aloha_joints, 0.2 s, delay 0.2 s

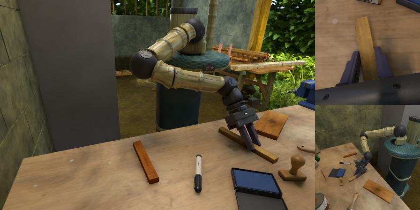R joints 52 104 63 131 -159 66 -103, 518 74 20, 63 22 -75, 34 -94 1, 27. Torso joints 838. Camera 962 -358 386, -90 19 -39, 20 98 1
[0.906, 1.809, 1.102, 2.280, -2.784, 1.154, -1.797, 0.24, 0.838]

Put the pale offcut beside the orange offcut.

[0.914, 1.797, 1.106, 2.290, -2.775, 1.155, -1.793, 0.00, 0.839]
